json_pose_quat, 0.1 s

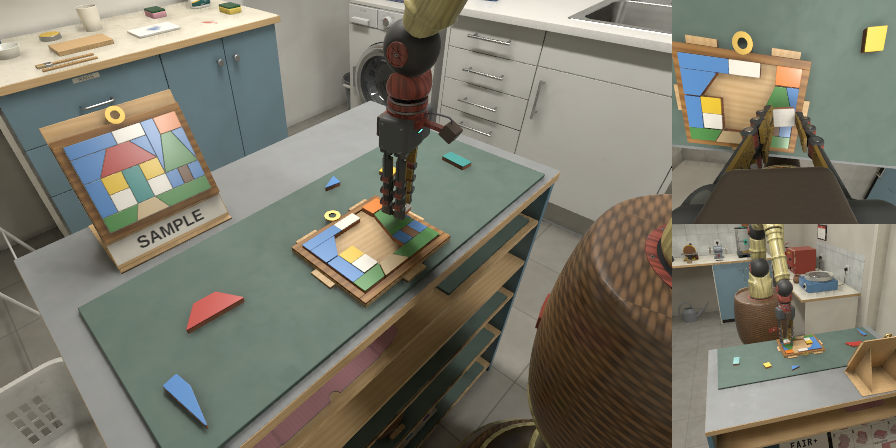R 488 -42 73, 1 -1 -100, -3 -100 1, 34. Camera 205 543 545, 46 -62 -63, -82 -57 -4
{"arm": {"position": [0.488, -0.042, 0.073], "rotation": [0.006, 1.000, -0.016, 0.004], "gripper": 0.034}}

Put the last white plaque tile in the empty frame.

{"arm": {"position": [0.472, 0.012, 0.065], "rotation": [0.001, 0.997, -0.077, 0.004], "gripper": 0.031}}
